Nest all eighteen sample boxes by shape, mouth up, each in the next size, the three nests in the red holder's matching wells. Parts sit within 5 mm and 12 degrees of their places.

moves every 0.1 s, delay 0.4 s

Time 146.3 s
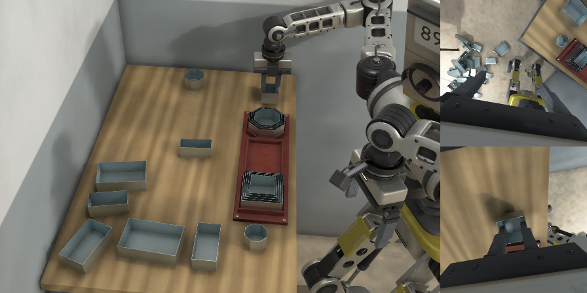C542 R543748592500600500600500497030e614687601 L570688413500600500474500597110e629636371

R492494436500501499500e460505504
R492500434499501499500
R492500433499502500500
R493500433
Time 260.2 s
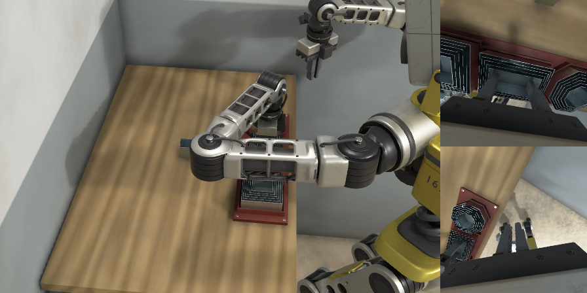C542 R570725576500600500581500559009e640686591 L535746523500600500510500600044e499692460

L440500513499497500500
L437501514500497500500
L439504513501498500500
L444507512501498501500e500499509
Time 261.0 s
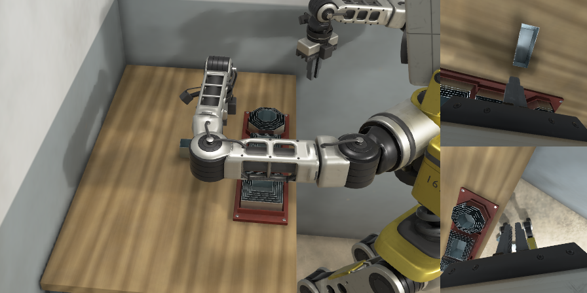C542 R570725576500600500581500559009e640685591 L497742530501600500504500600000e499691459

hold
hold
L500508501
L500515501
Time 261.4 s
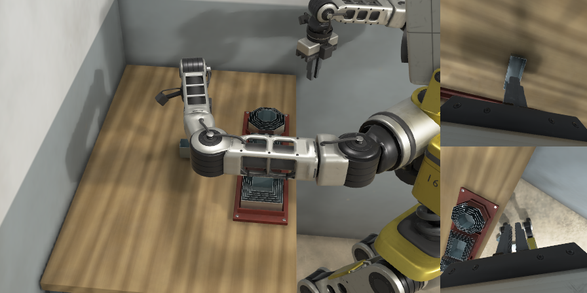C542 R570725576500600500581500559009e640685591 L487745533501600500503500600000e499692462

L501520500
L500519500
L500516500
L500511500501500500524
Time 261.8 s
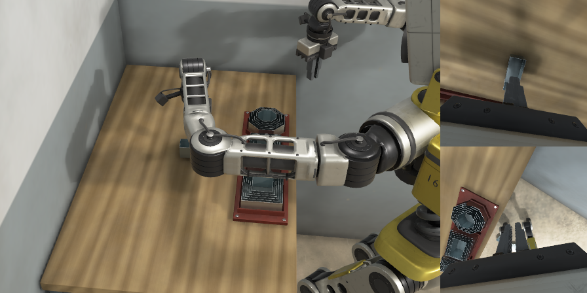C542 R570725576500600500581500559009e640685591 L487747533500600500503500600000e499693462

hold
L500501500
hold
hold
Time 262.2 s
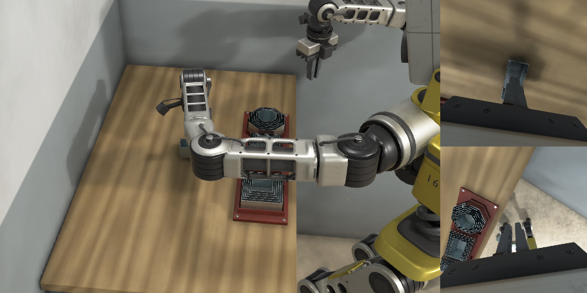C542 R570725576500600500581500559009e640685591 L487754533500600500503500600000e499696462

L500500500
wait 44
L500499500
L500492500
L501483500
L504473499500497501500
L508467498500492500500
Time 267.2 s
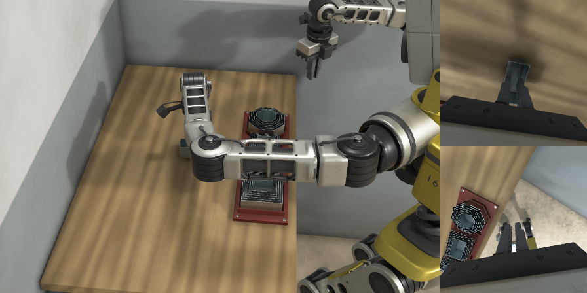C542 R570725576500600500581500559009e640685591 L487755533500600500503500600013e499696461

L518466497500483500500
L529470494499473500500
L537482492500466500500
L541494491500463499500e500495492
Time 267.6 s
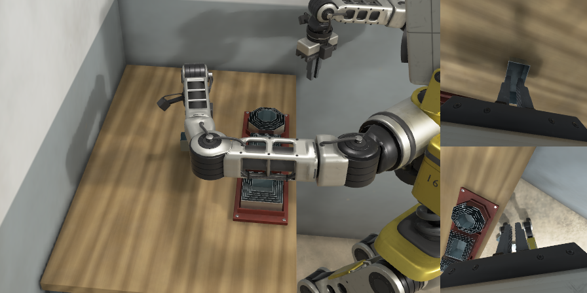C542 R570725576500600500581500559009e640685591 L489745532500600501498499600013e499692461

L542500491500462499500
L542500492500461499500
L542500491500460499500
L541500491500461499500
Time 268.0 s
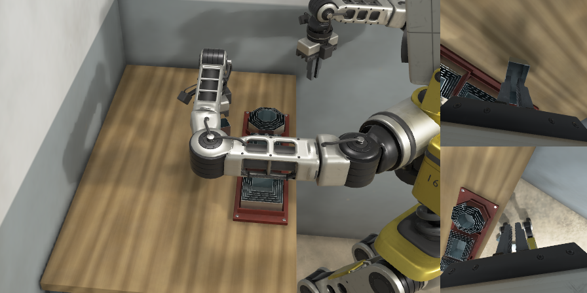C542 R570725576500600500581500559009e640685591 L504736529499600500453499588013e499689458

L540500492500463500500
L537500493500466500500
L528500494500474499500e501496507
L517500496500483499500e501496505
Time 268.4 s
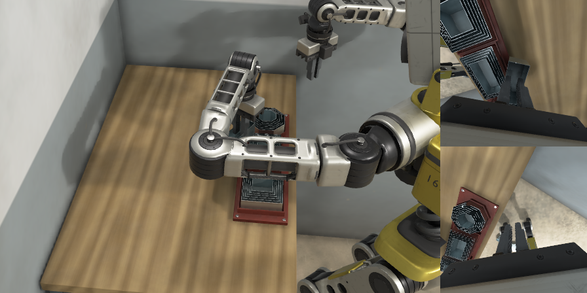C542 R570725576500600500581500559009e640685591 L522736526500600500413499549013e499689457

L507500498e500498501
L503500500500498499500
hold
L500500500
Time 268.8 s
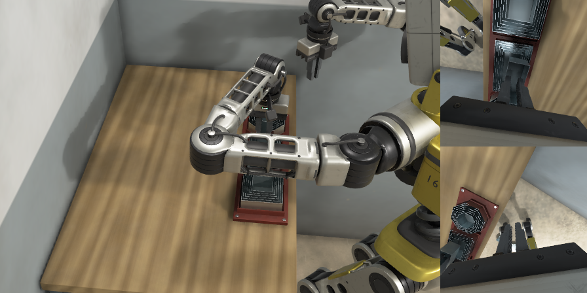C542 R570725576500600500581500559009e640686591 L534736523499600500401499512013e499688460

hold
hold
hold
hold
L500500499
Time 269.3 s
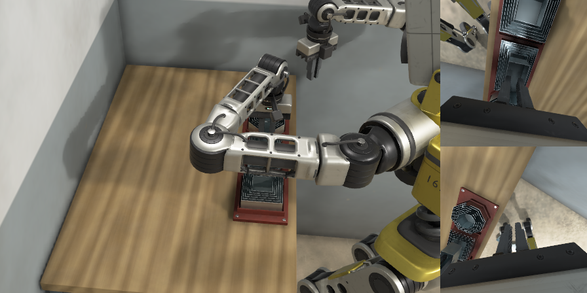C542 R570725576500600500581500559009e640685591 L535736523500600500400500510013e499688460

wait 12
Re501496501 L500504500e501497501
L500510500499500501500
L500518500
L500524500
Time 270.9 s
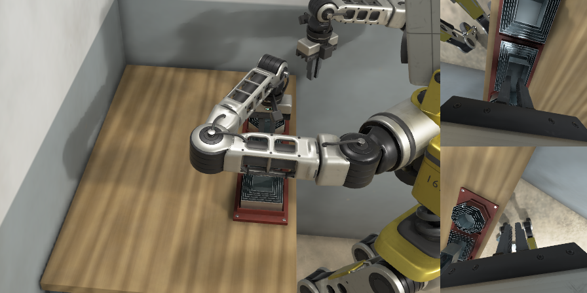C542 R570725576500600500581500559009e640685591 L535736523500600500400500510013e499688460

L499523500
L500519500
L500512500
L500506500
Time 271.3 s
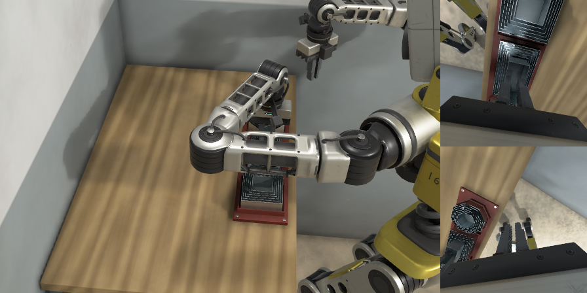C542 R570726576500600500581500559009e640685591 L535744523499600499401499510013e499689461

L500502500
hold
L500500500500500500493
L500500500500500500493
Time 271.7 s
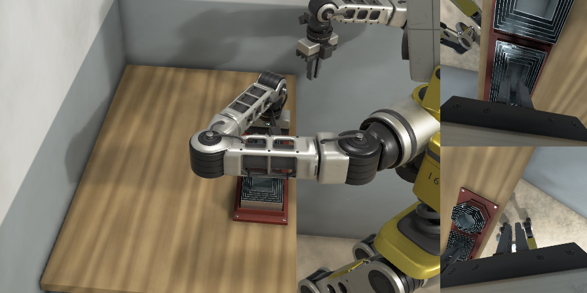C542 R570725576500600500581500559009e640684591 L534749523499600499401499510013e499692460

L500500500500500500494
L500500500500500500495
L500498500
L500487500
L499476501
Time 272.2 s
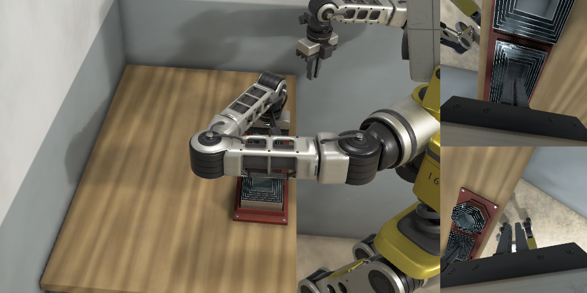C542 R570725576500600500581500559009e640684591 L535749523499600500401499510003e499692460

L496477503
L491482507
L482478513
R500500500500500500540 L474469519
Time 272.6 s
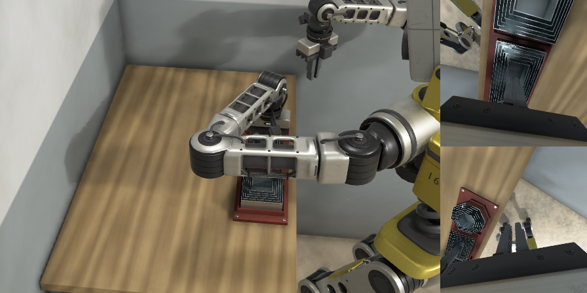C542 R570725576500600500581500559009e640684591 L534746523499600500401499510000e499690460

R500500500500500500540 L470463522
R500500500500500500540 L468461524500500500540e503482514
R500500500500500500540 L469462523500500500540
R500500500500500500540 L471465521500500500540
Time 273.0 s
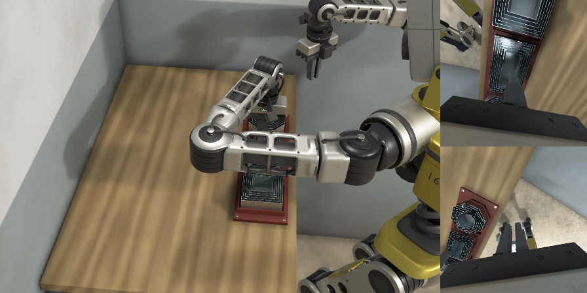C542 R570725576500600500581500559009e640684591 L529736527499600500400499510000e499686462

R500500500500500500528 L479474515500500500540
L487484510500500501540
L494493505500500501530
L498498501
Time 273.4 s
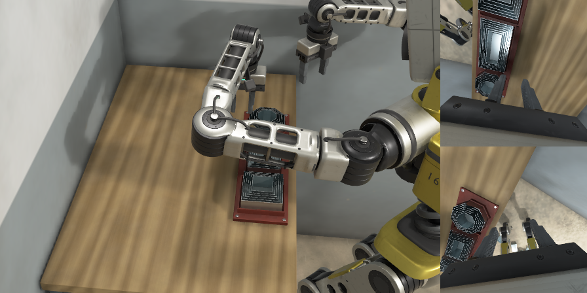C542 R570725576500600500581500559092e640685591 L515719537500600500400500510054e501679469

hold
hold
hold
hold
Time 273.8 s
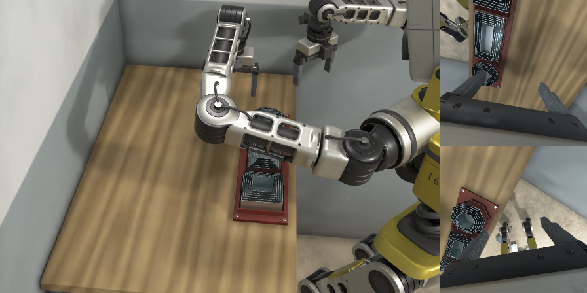C542 R570725576500600500581500559110e640685591 L511713540500600499401500510110e502677472

hold
hold
hold
hold
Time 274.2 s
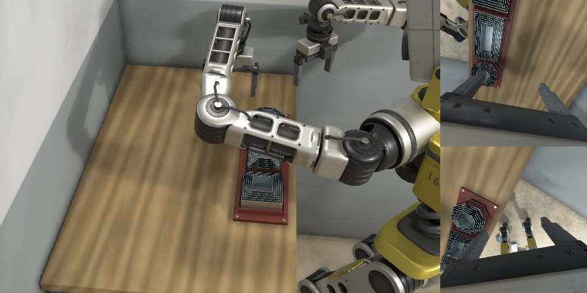C542 R570725576500600500581500559110e640685591 L510713540499600500401500510110e502677472

hold
hold
hold
hold
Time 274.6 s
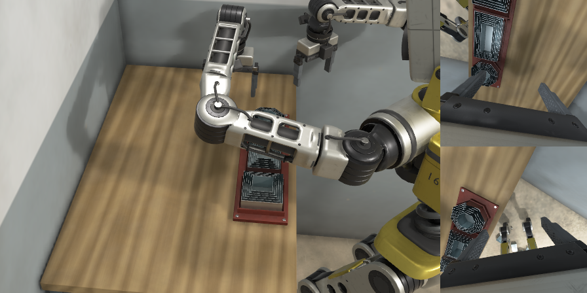C542 R570725576500600500581500559110e640685591 L510713540499600500401500510110e502677471

hold
hold
hold
hold
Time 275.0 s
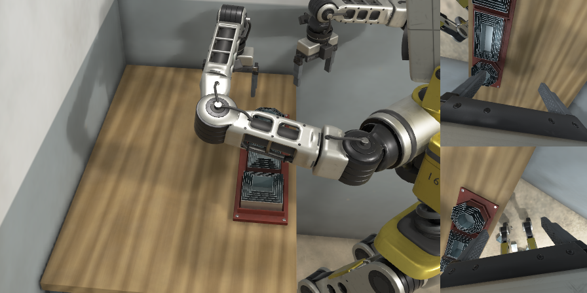C542 R570725576500600500581500559110e640685591 L510713540499600500401500510110e502677471

done
